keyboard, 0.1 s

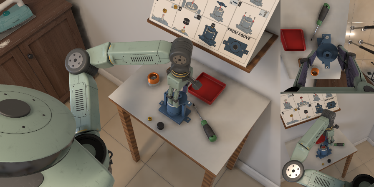R 67 886 616, -1 100 1, -67 0 -75, 64. Base. Camera 1064, -8 81 58, 100 10 0

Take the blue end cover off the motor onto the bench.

> d5 f13 s14 x9
